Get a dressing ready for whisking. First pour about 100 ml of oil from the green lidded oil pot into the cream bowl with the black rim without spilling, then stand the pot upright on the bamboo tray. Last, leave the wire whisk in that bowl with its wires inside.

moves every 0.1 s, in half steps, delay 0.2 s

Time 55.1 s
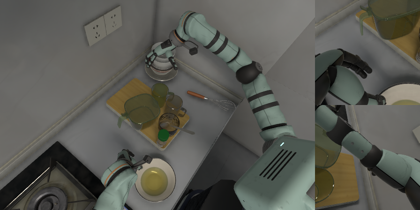C558 R514644390501600500401501486074t603504528i518589604m503590605e599630374 L494674299549587507562471427044t513489605i518433605m504432605e475630204

Lt500497500i500503500m500503500
L506502499t500495500i500505500m500505500
L508506499t500495500i500505500m500505500
L514514499t500495500i500505500m500505500
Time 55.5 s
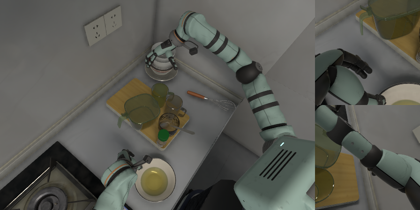C558 R514644390501600500401501486074t603504528i518589604m503590605e599630374 L494675299549587507562471427042t513488605i518434605m504434605e475630204

L518520500t500496500i500506500m500505500
L520524501t500496500i500506500m500505500
L518526500t500496500i500506500m500505500
L516522500t500495500i500506500m500505500
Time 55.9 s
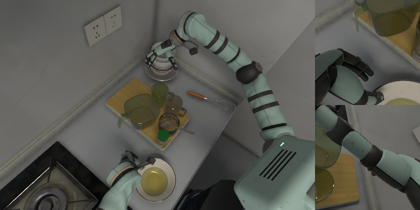C558 R514644390501600500401501486074t603504528i518589604m503590605e599630374 L497680299549587507562471427028t513482605i518442606m504441605e474632205

L513514500t500495500i500506500m500505500
L508508499t500495500i500506500m500505500
L504504498t500495500i500506500m500505500
Lt500495500i500506500m500505500
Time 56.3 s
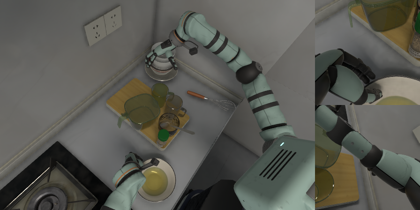C558 R514644390501600500401501486074t603504528i518589604m503590605e599630374 L500684300549587507562471427018t513477605i518448606m504446605e474634206

Lt500495500i500506500m500505500
Lt500495500i500506500m500505500
Lt500494500m500505500
Lt500499499m500505499
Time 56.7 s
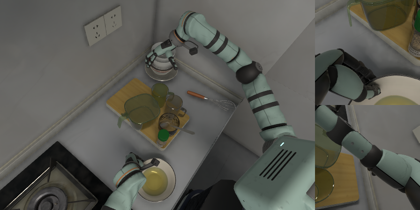C558 R514644390501600500401501486074t603504528i518589604m503590605e599630374 L500684300549587507562471427006t513472605i518455606m504452606e474635207

L503498500t500494498i499504498m500501499
Lt501490496i499507497m500501498
Lt501486495i499508497m500501499
L500496503t501486495m500501499
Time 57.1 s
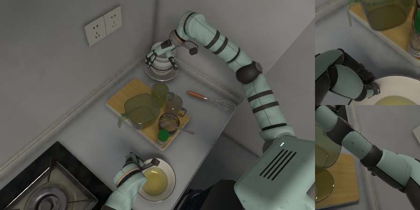C558 R514644390501600500401501486074t603504528i518589604m503590605e599630374 L500684300549587507562471427001t513471605i518458605m504456604e474635207

L498496506
L497496510
L496496515i499508497
L495496519500500500500t502486495
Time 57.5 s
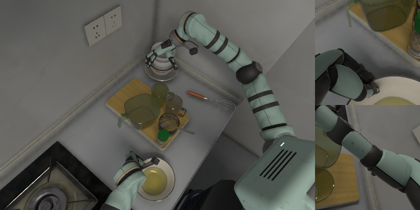C558 R514644390501600500401501486074t603504528i518589604m503590605e599630374 L500684301549587507562471427000t512470604i518458605m504457603e474635208

L496496520
L496496520m500501499
L495496519m500502499
L496496517
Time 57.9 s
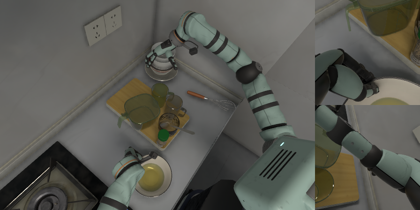C558 R514644390501600500401501486074t603504528i518589604m503590605e599630374 L499684306549587507562471427000t512469604i518458605m504457604e474635212

L497496516
L497496510
L499496504
hold
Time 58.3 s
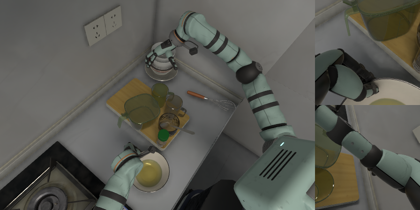C558 R514644390501600500401501486074t603504528i518589604m503590605e599630374 L497684310549587507562471427000t512469604i518459605m504457604e474636216

hold
hold
Lt504487496
L501494498
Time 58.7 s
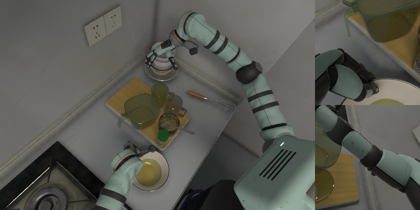C558 R514644390501600500401501486074t603504528i518589604m503590605e599630374 L497684310549587507562471427000t512469604i518459605m504457604e474636216

hold
hold
hold
L502496501
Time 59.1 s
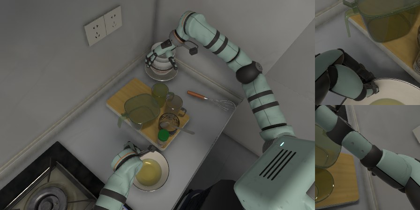C558 R514644390501600500401501486074t603504528i518589604m503590605e599630374 L497684310549587507562471427000t512469604i518459605m504456604e474636216

L502496504
L502496504
L502496504
hold
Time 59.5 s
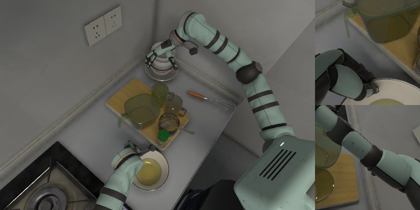C558 R514644390501600500401501486074t603504528i518589604m503590605e599630374 L497684311549587507562471427000t512469604i518458605m504456604e474636217

hold
Lt505487495m500503498
hold
Lt504490497i499506498m500503499
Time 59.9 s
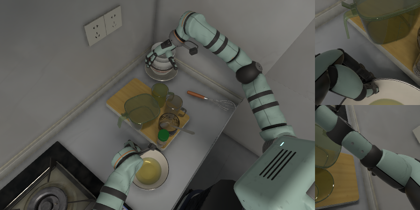C558 R514644390501600500401501486074t603504528i518589604m503590605e599630374 L497684311549587507562471427000t512469604i518458605m504456604e474636218

Lt501497499i500502499m500501500
Lt500501500i500499500m500499500
Lt500501500
Lt500501500i500498501m500498500
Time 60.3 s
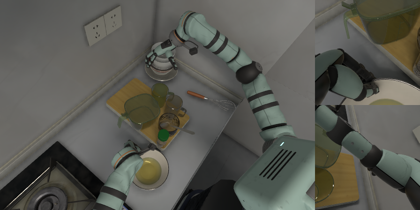C558 R514644390501600500401501486074t603504528i518589604m503590605e599630374 L497684311549587507562471427001t512470604i518458605m503456604e474636218

Lt500502500i500496501m500497500
Lt500505500i500491500m500493501
Lt501510500i500481499m500488501
Lt501514500i500479499m500483501
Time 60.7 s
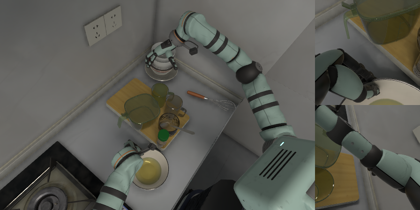C558 R514644390501600500401501486074t603504528i518589604m503590605e599630374 L497684312549587507562471427005t512472605i518456606m503454604e474636218

Lt501512500i500483499m500486501
Lt500507500i500492500
Li500498500
hold
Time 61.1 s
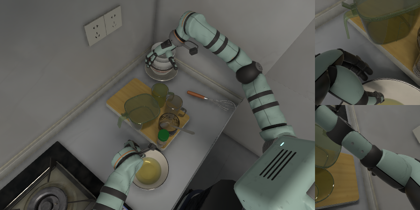C558 R514644390501600500401501486074t603504528i518589604m503590605e599630374 L497684311549587507562471427038t513486605i518435605m503436605e474636218

hold
hold
hold
hold
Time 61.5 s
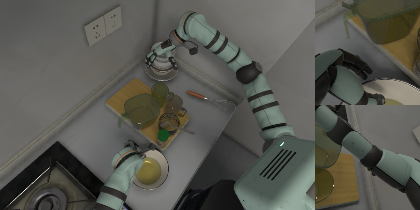C558 R514644390501600500401501486074t603504528i518589604m503590605e599630374 L497684311549587507562471427040t512487605i518434605m503435605e474636218

hold
hold
L500492497
L495488496
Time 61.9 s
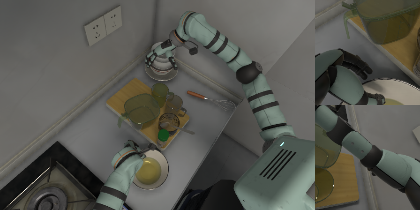C558 R514644390501600500401501486074t603504528i518589604m503590605e599630374 L497684311549587507562471427040t512487605i518434605m503435605e474636218

L490478497
L485470496
L481462492
L476456488
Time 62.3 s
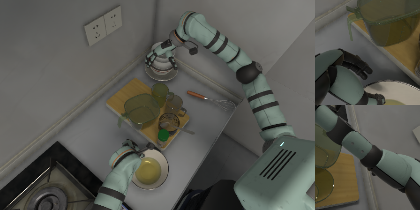C558 R514644390501600500401501486074t603504528i518589604m503590605e599630374 L496681311549587507562471427040t512487605i518434605m503435605e474635217

L469454475
L463456459
L456460443
L452460429
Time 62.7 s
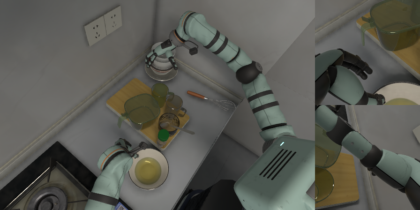C558 R514644390501600500401501486074t603504528i518589604m503590605e599630374 L489672307549587507562471427040t512487605i518434605m503435605e474631213

L450462420
L450462420
L453466428
L461472437
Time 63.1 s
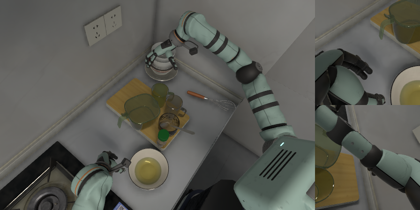C558 R514644390501600500401501486074t603504528i518589604m503590605e599630374 L478664292549587508562471427040t512487605i518434605m503435605e476629198

L473480454
L483486473
L493492486
hold
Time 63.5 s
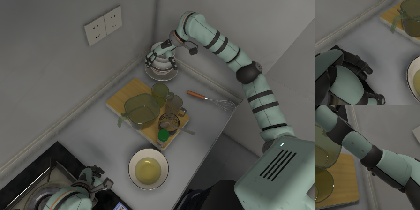C558 R514644390501600500401501486074t603504528i518589604m503590605e599630374 L470659279549587508562471427040t512487605i518434605m503435605e479627187

L503496500
hold
hold
hold
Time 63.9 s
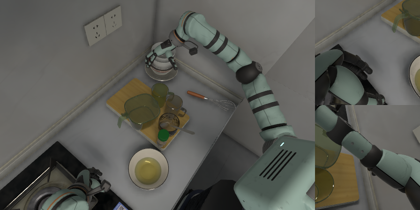C558 R514644390501600500401501486074t603504528i518589604m503590605e599630374 L470658279549587507562471427040t512487605i518434605m503435605e479627187

hold
L503498500
hold
hold
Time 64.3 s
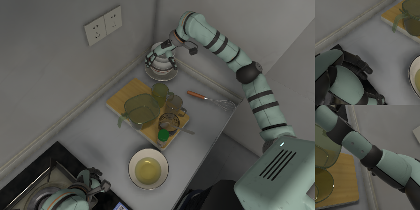C558 R514644390501600500401501486074t603504528i518589604m503590605e599630374 L470658279549587507562471427040t512487605i518434605m503435605e479627187

hold
R501498498 L501498498
R501500498e497494497 Le498492506
Re498492496 L501498498e501490506
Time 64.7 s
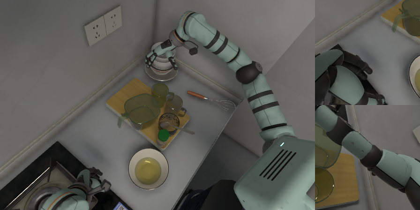C558 R514644390501600500401501486074t603504528i518589604m503590605e599630374 L470658279549587507562471427040t512487605i518434605m503435605e479627187

Re498492496 L503498500e498488506
Re497492495 Le501488506
R501500498e496490492 L501500498e501486506
R501500498e498486490 Le503482505
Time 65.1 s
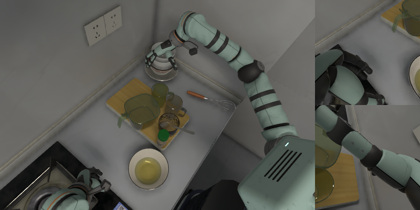C558 R514644390501600500401501486074t603504528i518589604m503590605e600627373 L470659279549587507562471427040t512487605i518434605m503435605e480624186

Re498484490 Le503480505
Re498484490 Le502480507
Re496482489 Le504478508
Re497480487 Le504478508
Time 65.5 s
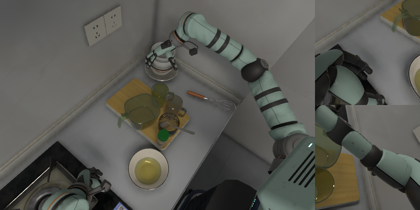C558 R514644390501600500401500486074t603504528i518589604m503590605e601624372 L470659279549587507562471427040t512487605i518434605m503435605e481621186

Re496480486 Le504478508
Re496480486 Le504478508
Re494480485 L504498498500500500500e505478509
Re494480485 Le505478509
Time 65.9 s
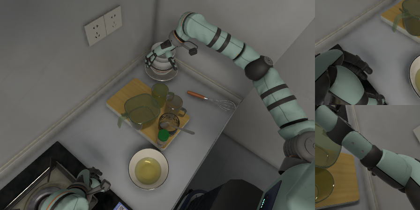C558 R513644390501600500401501486074t603504528i518589604m503590605e601619370 L470659279549587507562471427040t512487605i518434605m503435605e482615186

Re493480484 Le505480509
Re493480484 Le505480509
Re493480484 Le505480509
Re491482485 Le505484509
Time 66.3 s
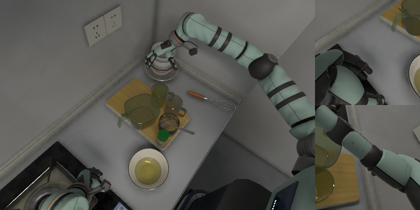C558 R513644390501600500401500486074t603504528i518589604m503590605e602614367 L470659279550587507562470427040t512487605i518434605m503435605e484610187

Re490484484 Le505486509
Re490482484 Le507484511
Re490482481 L501496498e507484511
R504496498e488480480 Le507484511
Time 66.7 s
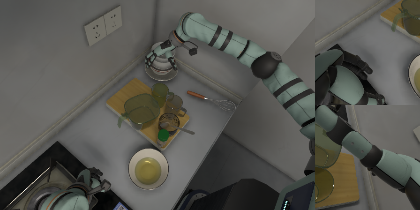C558 R513644390501600500401501486074t603504528i518589604m503590605e601610364 L470659279550586507562470427040t512487605i518434605m503435605e485605188

R504496498e488478480 Le507482511
Re485480480 Le507486511
Re485482480 L501496498e507486511
R501494498e484482479 Le507486511
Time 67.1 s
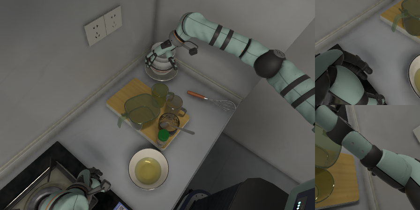C558 R514644390501600499401501486074t603504528i518589604m503590605e599604360 L470659279550586507562470427040t512487605i518434605m503435605e487600190

Re484482479 Le507488511
Re485482480 Le507490511
Re486486483 Le505492509
Re489492485 L503494500e504496508
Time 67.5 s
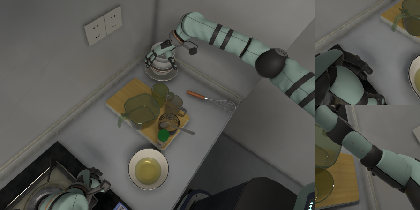C558 R513644390501600500401501486074t603504528i518589604m503590605e598601357 L470659279550587507562470427040t512487605i518434605m503435605e488597191

Le502498507
R504494498
hold
hold
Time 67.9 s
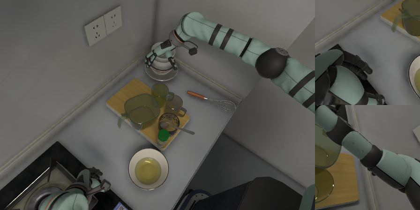C558 R513644390501600500401501486074t603504528i518589604m503590605e596598355 L470659279550587507562471427040t512487605i518434605m503435605e489596192

hold
hold
hold
Rt497495513i499500500m500494500
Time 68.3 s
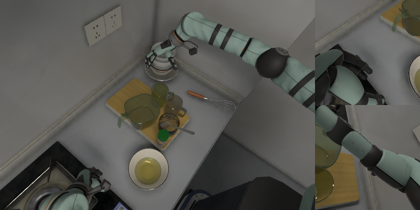C558 R513644390501600500401501486074t603504528i518589604m503590605e596598355 L470659279549587507562471427040t512487605i518434605m503435605e489596192

Rt484486538i498500500m500472495
Rt463483556i496500500m501453477
Rt439488557i496500500m502457464
Rt426499540m503476467
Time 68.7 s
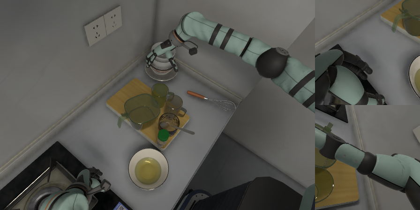C558 R513644390501600500401501486074t595494553i516589604m503571603e596598355 L470659279549587507562471427040t512487605i518434605m503435605e489596192

hold
Rm500498493
Rt490502501m500499495
R505496497t496504501i500497501
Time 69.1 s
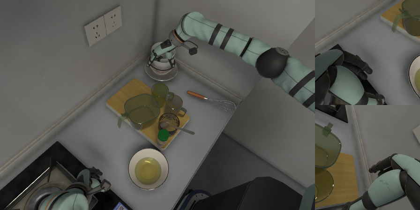C558 R513644390501600500401501486062t520488603i513588604m505537567e596598355 L470658279549587507562471427040t512487605i518434605m503435605e489596192

R512500495500498500500t498508501i500492500m500500497
R522508492501492498500t499511497i500488493
R537518489504484498500t499512491i500488489
R553526486504476495500t499512487i500490487
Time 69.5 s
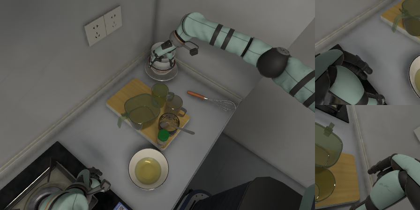C558 R515645390501600500401501484052t514495604i513581605m505537563e597598356 L470659279550587507562471427040t512487605i518434605m503435605e489596192

R565534484504470493500t499510489i500490492
R573540480504466493500t500511494i500492497
R576540480505464494500t500506499i500496498m500500499
R576542480504464493500t500499499i500498500m499500500
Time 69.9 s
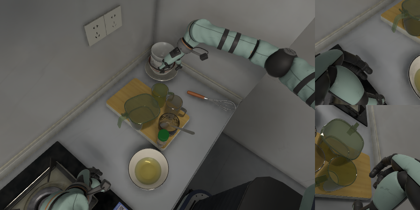C558 R528653387505600505407506463027t513511591i513565592m505537562e611604361 L470658279550587507562471427040t512487605i518434605m503435605e489596192

R576542480504464493500t500502499i500499500m500500501
R575542479504464493500t500506498i501493498m500500499
R572542482505464491500t502516496i503484494m501500497
R570542488505466491500t501501500i500501500m501500500
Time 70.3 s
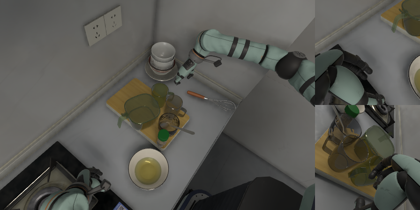C558 R543662383507599510419512442023t513514591i514563591m505537563e621607363 L470658279549587507562471427040t512487605i518434605m503435605e489596192

R562542497504468493500m500500501
R554544503502470494500i498509503
R547544513504472493500
R542544519505474494500
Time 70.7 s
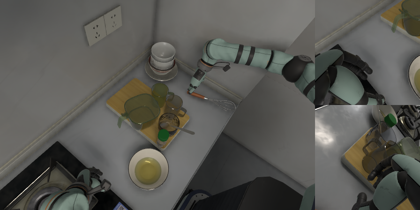C558 R557672381509598516437518424018t514518590i514561591m506537562e630611364 L470658279549587507562471427040t512487605i518434605m503435605e489596192

R534538518504476495500
R529532516504480495500
R521520512504486495500
R513512506503492497500
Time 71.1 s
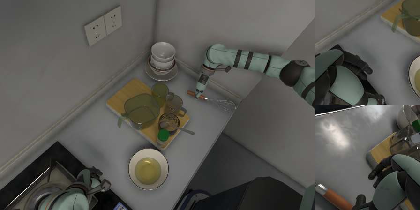C558 R565682386510597520454522414021t514517590i514562591m505537562e630615363 L470658279549587507562471427040t512487605i518434605m503435605e489596192

hold
hold
R501496498500500500500
hold
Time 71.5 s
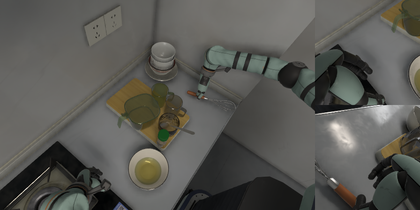C558 R568685387510597522459524412021t514517590i514562591m505537562e629617362 L470658279549587507562471427040t512487605i518434605m503435605e489596192

hold
hold
hold
hold
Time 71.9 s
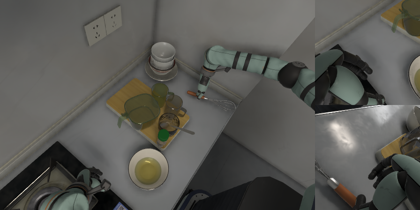C558 R568685387510597522459524412021t514517590i514562591m505537562e629617362 L470658279549587507562471427040t512487605i518434605m503435605e489596192

R503496500
hold
R501496498
hold
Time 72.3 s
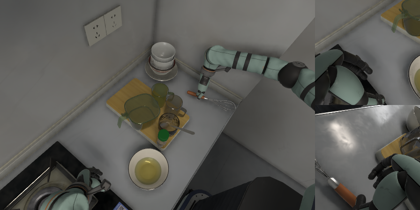C558 R568684387510597522459524412021t514517590i514562591m505537562e629617362 L470658279549587507562471427040t512487605i518434605m503435605e489596192

hold
R501502498
R502508501
R503518505500498500500
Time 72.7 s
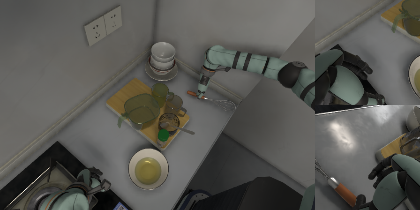C558 R568685387510597522459524412021t514517590i514562591m505537562e629617362 L470658279549587507562471427040t512487605i518434605m503435605e489596192

R503526505
R503528505
R504530508502498501500
R505526507
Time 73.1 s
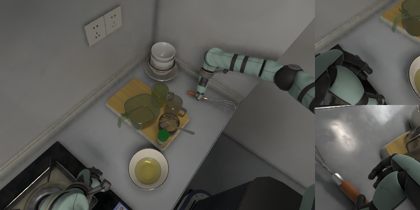C558 R568690389510597522459524412021t514517590i514562591m505537562e627619361 L470658279549587507562471427040t512487605i518434605m503435605e489596192

R505522504
R503516503
R502512501
R503508500
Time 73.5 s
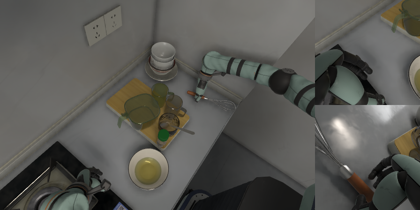C558 R568697391509597522460524411021t514517590i514562591m505537562e622623358 L470658279549587507562471427040t512487605i518434605m503435605e489596192

R503504500
hold
hold
hold
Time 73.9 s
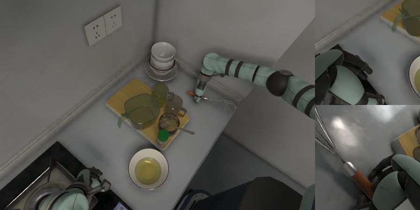C558 R569698391509597522460524411021t514517590i514562591m505537562e621624358 L470658279549587507562471427040t512487605i518434605m503435605e489596192

Rt500505500i500495500
hold
hold
Ri500495500
